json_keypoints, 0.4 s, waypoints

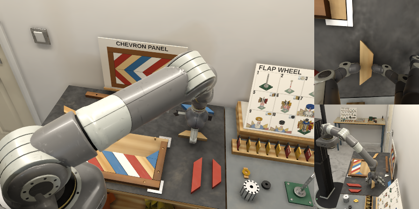R 683 -202 867, 7 2 -100, 97 21 7, 27, tips 0 -28 158, 30 118 162, 0 23 160, -30 118 163. Base. Camera -117 -325 1794, 68 26 -69, 38 -92 3
{"arm": {"points": [675.0, -203.8, 987.2, 659.9, -206.8, 865.9, 705.7, -196.7, 869.1], "thumb": [0.0, -27.7, 157.7], "index": [30.3, 118.5, 162.1], "middle": [0.0, 22.6, 160.0], "ring": [-30.3, 118.1, 162.6]}, "base": [0.0, 0.0, 0.000]}

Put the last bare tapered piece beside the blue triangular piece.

{"arm": {"points": [671.6, -200.7, 1013.5, 663.6, -201.8, 892.7, 695.2, -196.0, 894.9], "thumb": [0.0, -25.7, 157.1], "index": [30.3, 112.3, 166.4], "middle": [0.0, 19.8, 159.0], "ring": [-30.3, 113.8, 166.0]}, "base": [0.2, 0.0, 0.000]}
